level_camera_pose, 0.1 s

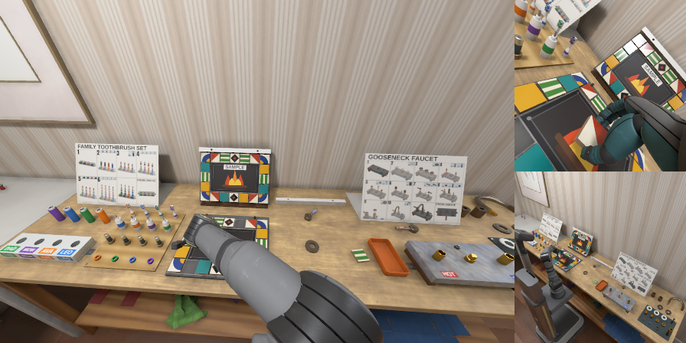R -157 534 372, 0 100 1, -9 -1 100, 39, tips 12 13 105, 18 65 105, 4 65 105. Base. Camera 615, 0 55 83, 100 0 0
R461633343500600501491499600039t500500500i500500500m500500500 B500500500

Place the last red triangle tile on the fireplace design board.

R448636333500600502503498600024t501517497i500489498m500495499
